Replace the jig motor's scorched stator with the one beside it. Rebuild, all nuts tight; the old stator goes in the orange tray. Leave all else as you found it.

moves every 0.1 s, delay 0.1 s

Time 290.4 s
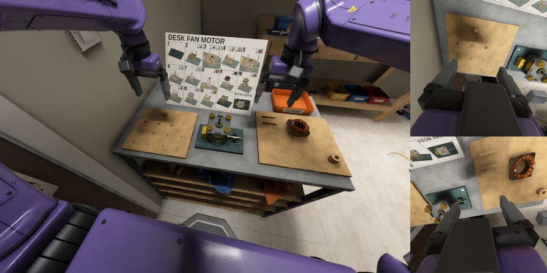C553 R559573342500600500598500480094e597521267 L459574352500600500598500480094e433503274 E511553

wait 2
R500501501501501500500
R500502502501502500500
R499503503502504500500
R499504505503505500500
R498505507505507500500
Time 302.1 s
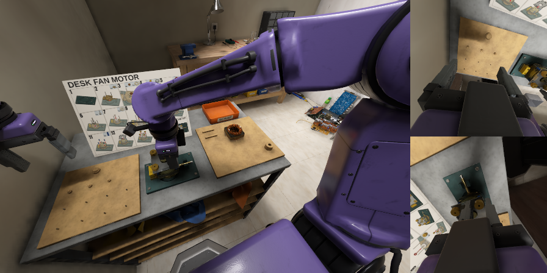C545 R478592314500600500518500402031e551506285 L400576305500600500592500539094e422505225 E477546

hold
R500500500
hold
R500500500500496500500
R500500500500475500500
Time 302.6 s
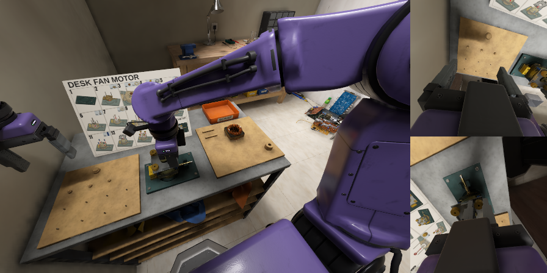C545 R478592314500600500518500402021e551506285 L400576305500600500592500538094e422505225 E477546

R500500500499451500500e513510527
R500500500499432500500
R500500500499424500500e519521543
R500500500499421500500
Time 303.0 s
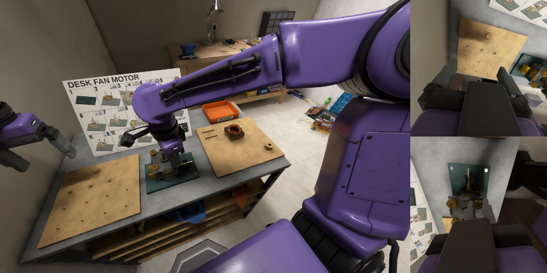C545 R478592314500600500563500423021e553508291 L400576305500600500592500538094e422505225 E477546

R500500500499420500500e516528544
R500500500499419500500
R500500500499419500500e511532539
R499500500500419500500
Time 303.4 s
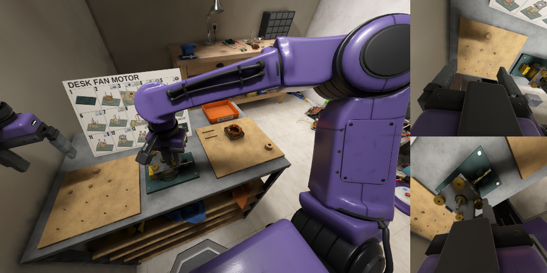C545 R478592314500600500600500499021e559516304 L400576305500600500592500538094e422505225 E477546

R499500500500419500500e507534533
R499500500500419500500
R499500500500419500500e503535529
R499500500500419500500
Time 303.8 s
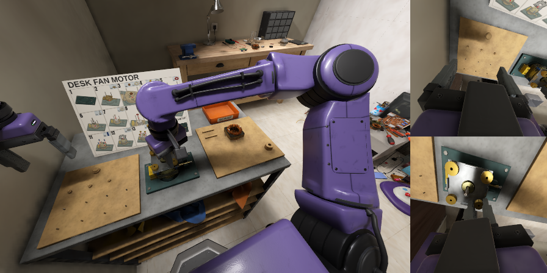C545 R478592314500600500564500577021e561525315 L400576305500600500592500538094e422505225 E477546

R499500500500419500500e500535524
R499500500500419500500
R499500500499419500500e497535520
R499500500499419500500
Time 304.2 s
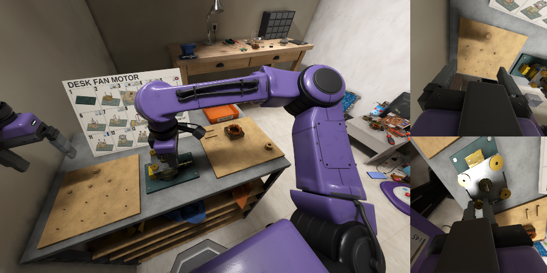C545 R478592314500600500492500600021e562536322 L400576305500600500592500538094e422505225 E477546

R499500500499419500500e495536517
R500500500500419500500
R500500499500419500500e492537514
R500500499500419500500
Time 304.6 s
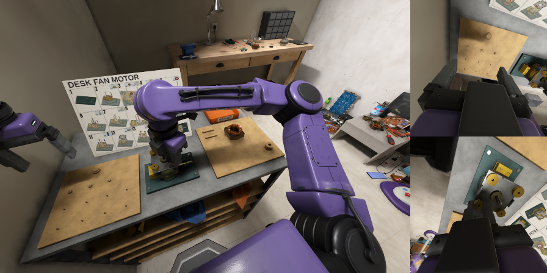C545 R478592315500600500412500548021e561547328 L400576305500600500592500538094e422505225 E477546

R500500499500419500500e490538511
R499500499500419500500
R499500499500419500500e487537507
R499500500500419500500
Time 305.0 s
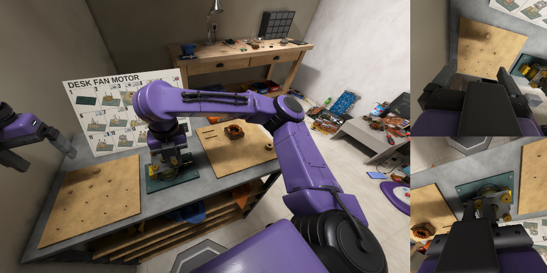C545 R479592314500600500404500474021e558558331 L400576305500600500592500538094e422505225 E477546

R499500500500419500500e493522503
R499500500500419500500e495511501
R499500500500419500500e497503500
R499500500500419500500e499501500
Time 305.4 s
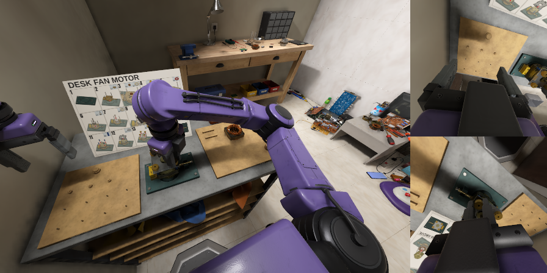C545 R478592315500600500469500405021e555566333 L400576305500600500592500538094e422505226 E477546

R500500500500418500500e499502500
R500500500500418500500
R500500500500419499500
R500500500500419499500
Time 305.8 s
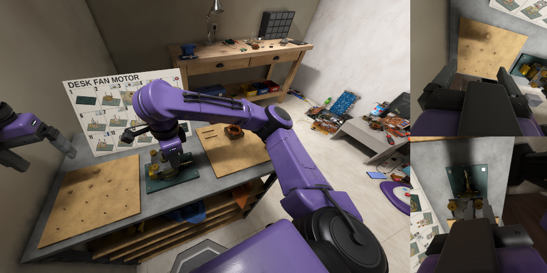C545 R478592315500600500545500411021e555567333 L400576305500600500592500538094e422505226 E477546

R499500500500423500500
R499500500499443500500
R499500500500467500500
R499500500500486500500
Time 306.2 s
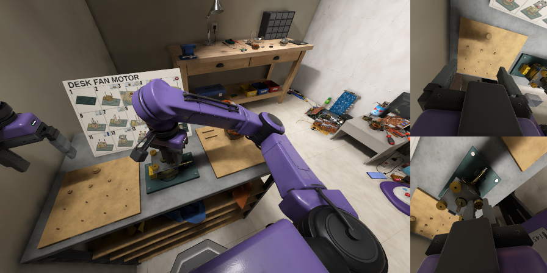C545 R479592315500600500596500472021e552574333 L400576305500600500592500538094e422505225 E477546

hold
hold
hold
R499500500500506500510
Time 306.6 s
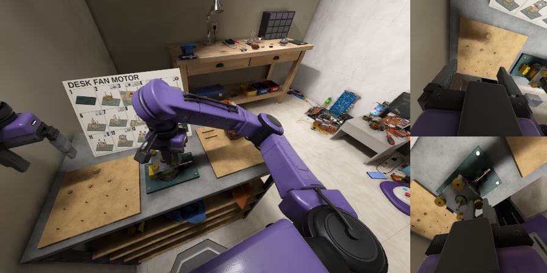C545 R478592314500600500599500484021e551575333 L400576305500600500592500538094e422505226 E477546

R499500500500515500500
R500500500500535500500e504493501
R500500499500556500500
R501500499500571500500
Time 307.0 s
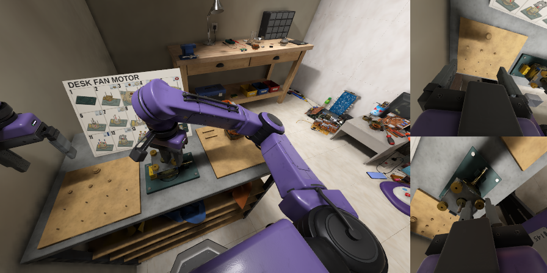C545 R478592315500600500595500470031e552574333 L400576305500600500592500538094e422505225 E477546

R500500499500578500500
R500500500500581500500e512467497
R500499500500582501500
R500500501500582501500e512467494
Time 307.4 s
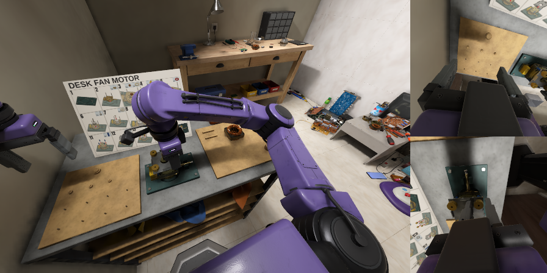C545 R478593314501600500535500406031e555565332 L400576305500600500592500538094e422505226 E477546

R500499501500582501500
R500500500500582500500e510466491
R500499500500582500500
R500499500500582500500e507466488
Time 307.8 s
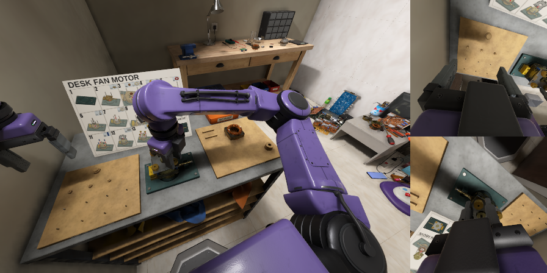C545 R478592314500600500459500409031e559554330 L400576305500600500592500538094e422505225 E477546

R500499500500582500500
R500500500500582500500e506466485
R500500500500582500500
R500500500501582500500e503467482
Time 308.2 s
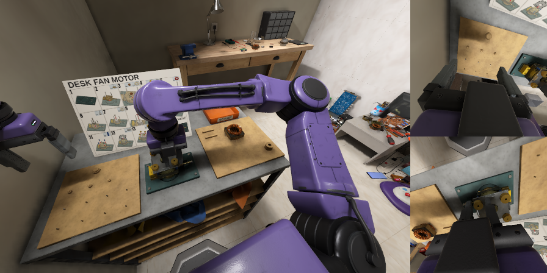C545 R478592314500600500401500486031e561543326 L400576305500600500592500538094e422505225 E477546

R500499500501582500500
R500499500500582500500e501468479
R500499501500582500500
R500499500500582500500e498468474
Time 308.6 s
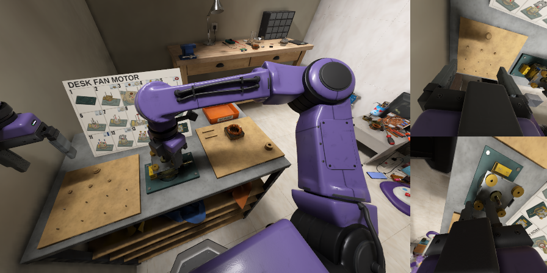C545 R478592314500600500420500560031e562532320 L400576305500600500592500538094e422505225 E477546

R500500500500582500500
R500500500500582500500e495468470
R500500500500582500500
R501499501500582500500e491470465
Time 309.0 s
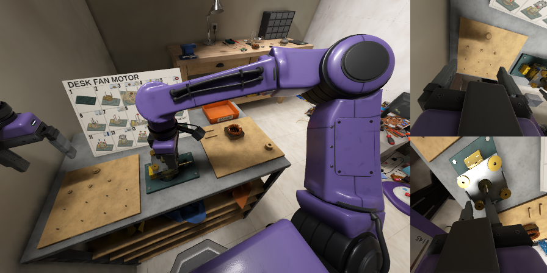C545 R478592314500600500497500600031e561522311 L400576305500600500592500539094e422505225 E477546

R501499501500582500500
R500499501501582500500e487474461
R500499501501582500500
R500499500501582500500e487483469
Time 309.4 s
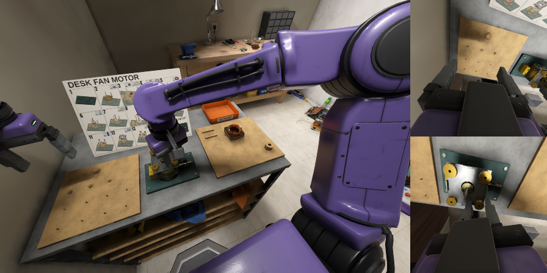C545 R478592314500600500583500556031e557512300 L400576305500600500592500538094e422505225 E477546

R500499500500578500500e492489480
R500500500500557501500
R500500501500533501500
R500500500500514500500
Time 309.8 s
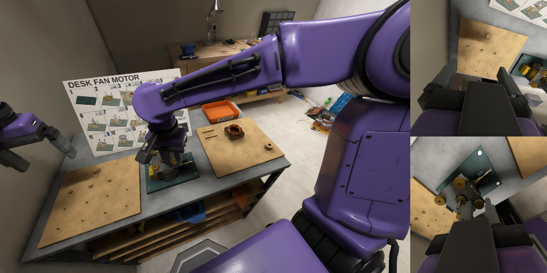C545 R478592314500600500598500483031e554508292 L400576305500600500592500538094e422505225 E477546

R500500500
hold
hold
R501500500500500500470
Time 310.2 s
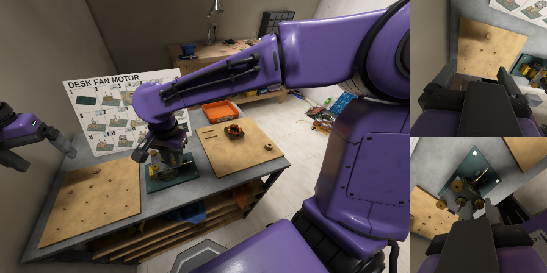C545 R478592314500600500597500475031e553508291 L400576305500600500592500538094e422505225 E477546

hold
hold
hold
R500500500500496500500
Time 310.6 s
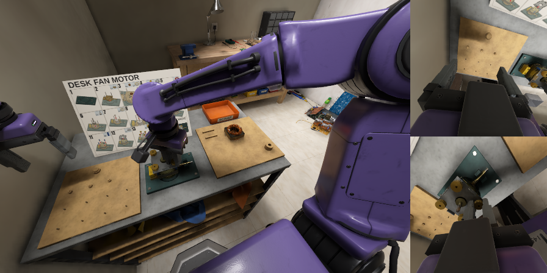C545 R478592314500600500597500475020e553508291 L400576305500600500592500538094e422505225 E477546

R500500500500476500500e507508516
R500500500500453500500
R500500500500435500500
R500500500500427500500e515524539
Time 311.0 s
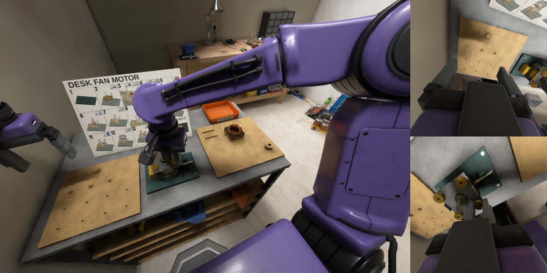C545 R478592314500600500600500504020e555509294 L400576305500600500592500538094e422505225 E477546

R500500500499424500500
R500500500499423500500e512530539
R500500500499422500500
R500500500500422500500e508532533
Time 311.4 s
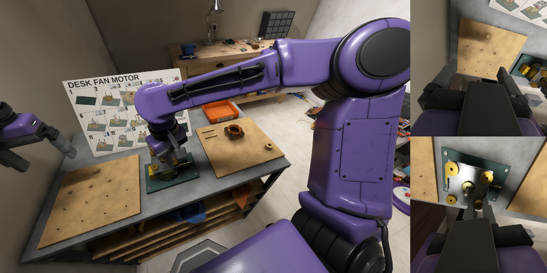C545 R478592314500600500565500576020e559517306 L400576305500600500592500538094e422505225 E477546

R500500500500422500500
R500500500500423500500e505533529
R500500500499423500500
R500500500499422500500e501533525
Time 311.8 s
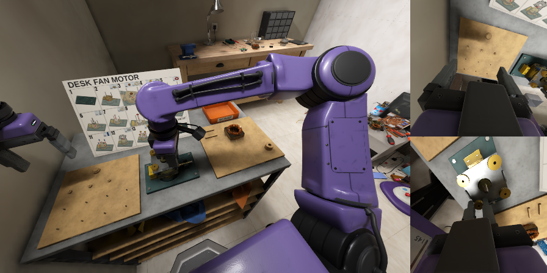C545 R478592314500600500486500599020e562526315 L400576305500600500592500538094e422505225 E477546

R500500500499422500500
R500500500499422500500e499534521
R500500500499422500500
R500500500500422500500e496535517
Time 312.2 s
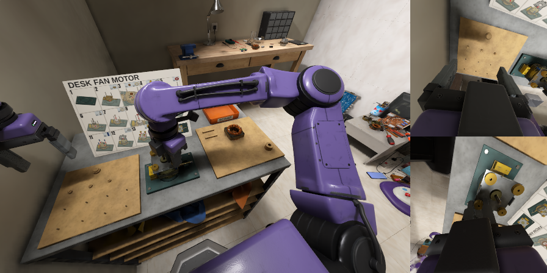C545 R478592314500600500422500563020e562536323 L400576305500600500592500538094e422505225 E477546

R500500500500422500500
R500500500500423500500e493534514
R499500500499423500500
R499500500499423500500e491535512
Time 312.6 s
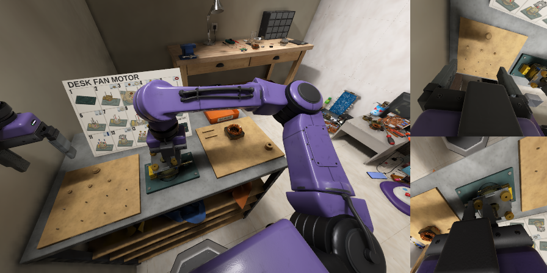C545 R479592314500600500401500484020e561547328 L400576305500600500592500539094e422505225 E477546

R499500500500422500500
R500500500500422500500e490537509
R500500500500422500500
R499500500499422500500
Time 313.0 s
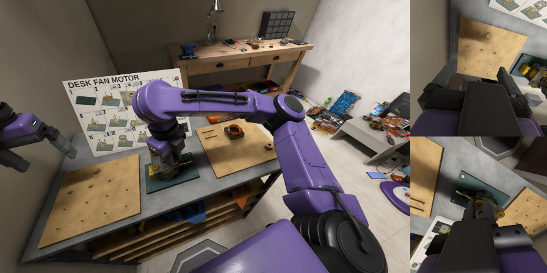C545 R478592314501600500447500415020e558557331 L400576305500600500592500538094e422505225 E477546

R499500500499422500500e490524503
R499500500499422500500e494517502
R499500500499422501500
R500500500500422500500
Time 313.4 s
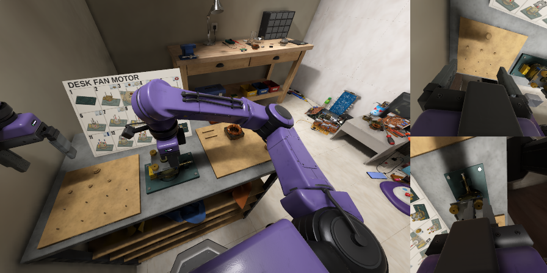C545 R478592315501600500538500408020e555566333 L400576305500600500592500538094e422505225 E477546

R500500499500422500500
R499500500500426500500
R499500500499446500500
R499500500499468500500
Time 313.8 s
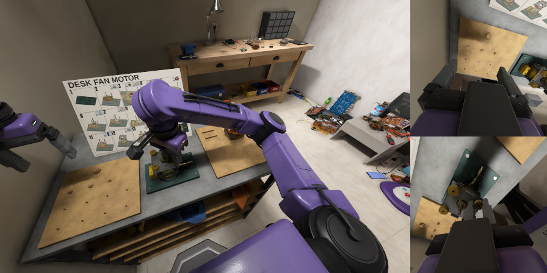C545 R479592315500600500594500466020e552572333 L400576305500600500592500538094e422505225 E477546

hold
hold
R499500500500499500500
hold
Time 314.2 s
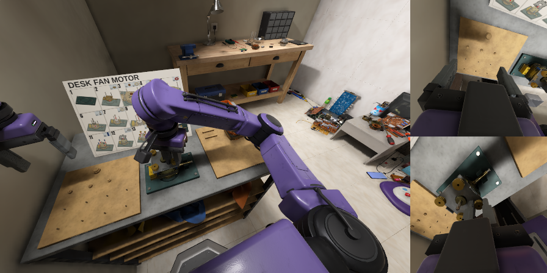C545 R478592315500600500599500484020e551575333 L400576305500600500592500538094e422505226 E477546

R499500500500502500511
R499500500500506500500
R500500500500515500500
R500500499500535500500e503491500
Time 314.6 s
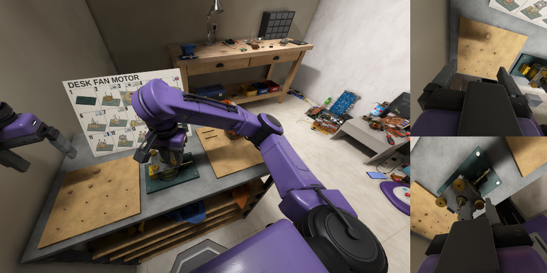C545 R478592315500600500598500481031e551575333 L400576305500600500592500538094e422505225 E477546

R501500499500556500500
R500500499500571500500
R500500499500578500500e513471499
R500500500500581501500
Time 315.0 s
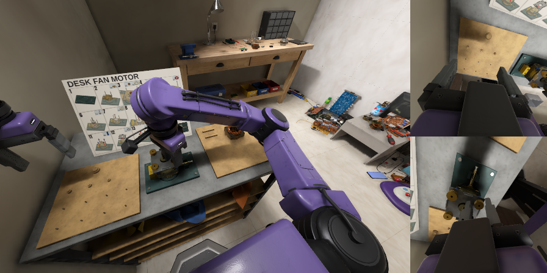C545 R478591314501600500579499438031e553569333 L400575305500600500592500539094e422505225 E477546

R500500500501582501500e513467496
R500500500501582501500
R500499500500582500500e511466493
R500499500500582500500
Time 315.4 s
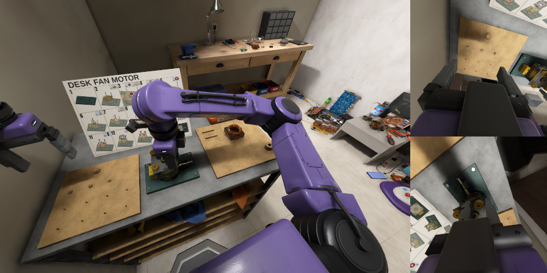C545 R478592314500600500502500400031e557560332 L400576305500600500592500538094e422505225 E477546

R500499500500582500500e509466490
R500500501500582501500
R500500500500582501500
R500500500500582500500e506466484
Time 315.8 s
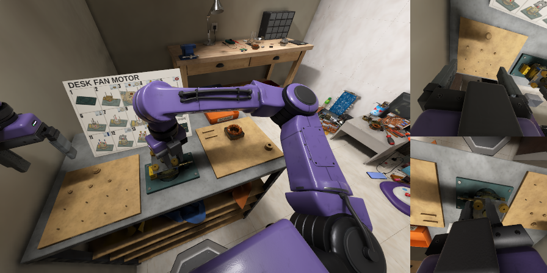C545 R478592314500600500417500445031e560549329 L400576305500600500592500538094e422505225 E477546

R500499500500582500500
R500499500500582500500e503467482
R500499500500582500500
R500499500500582500500e501467479
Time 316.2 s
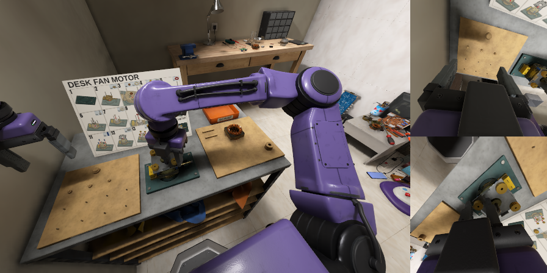C545 R478592314500600500405500530031e562537323 L400576305500600500592500539094e422505225 E477546

R501500501500582500500
R500500500500582500500e498468474
R500499500500582500500
R500499500500582500500e494469469
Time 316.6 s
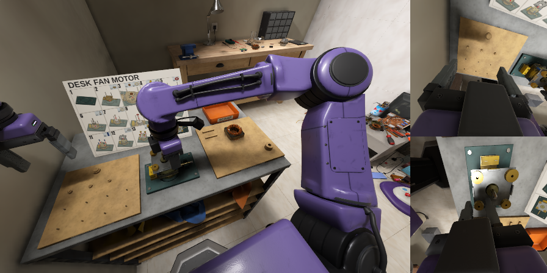C545 R478592314500600500464500593031e562527316 L400576305500600500592500538094e422505225 E477546

R500499501500582500500
R500500501500582500500e490471465
R500499501500582500500
R500499500500582500500e486473461
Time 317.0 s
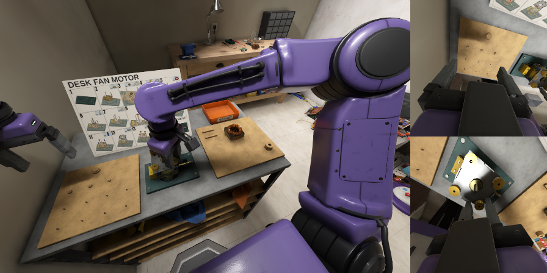C545 R478592314500600500550500586031e559517306 L400576305500600500592500539094e422505225 E477546

R500499500500582500500
R500499500501582500500e487483469
R500500501501578500500e491490480
R500500501500557500500
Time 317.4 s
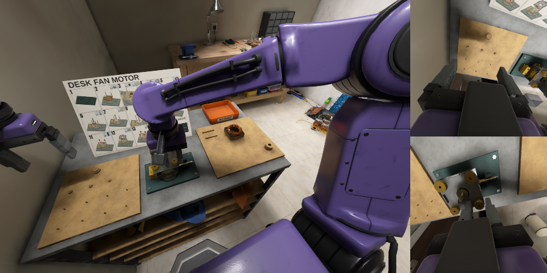C545 R478592314500600500599500515031e554509294 L400576305500600500592500538094e422505226 E477546

R501500501500533500500
R501500500500514500500
hold
hold
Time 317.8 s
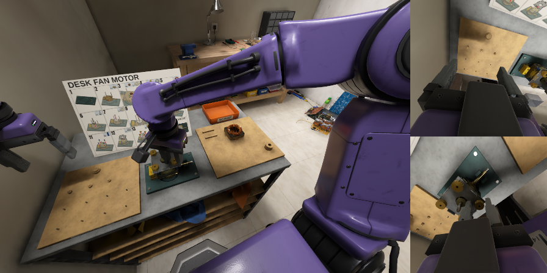C545 R478592314500600500597500476031e553508291 L400576305500600500592500538094e422505225 E477546

hold
R500500500500500500469
hold
hold
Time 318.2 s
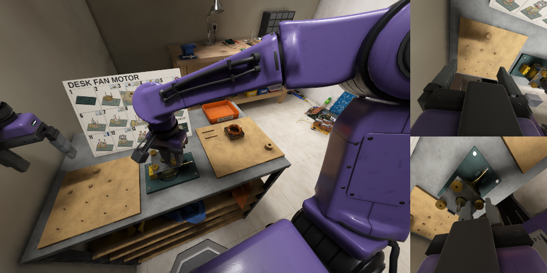C545 R478592314500600500597500475031e553507290 L400576305500600500592500538094e422505225 E477546

hold
R500500500500496500500
R500500500500476500500e507507516
R500500500500453500500
